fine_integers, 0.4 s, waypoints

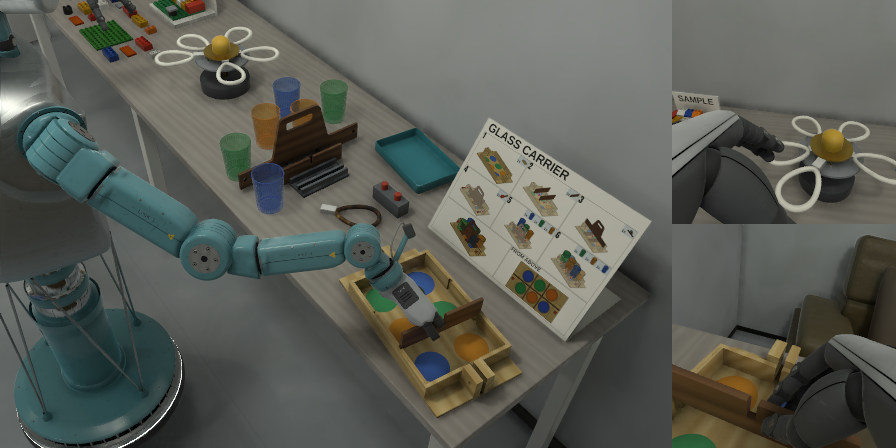R 529 -750 79, 46 -9 -88, -19 -98 0, 3, tips 15 37 124, 22 55 125, 4 56 125. L 428 398 274, 33 -58 -74, -87 -50 0, 96, tips 15 12 123, 21 -106 124, 4 -106 125. Base. Camera -85 -1241 1086, 43 57 -70, 80 -60 1
52940,-74969,7927,29908,-2811,7508,304,1490,3729,12442,2164,5481,12475,367,5585,12526,42820,39816,27379,22852,-13220,8732,9600,1512,1193,12311,2122,-10563,12425,409,-10617,12530,0,0,0

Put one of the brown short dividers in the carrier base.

52927,-74930,7435,29950,-2838,7580,0,1688,4929,12042,2028,4713,12232,418,5158,12348,42827,39817,27378,22852,-13221,8731,9600,1510,1192,12311,2122,-10561,12426,409,-10614,12531,-6,-1,4
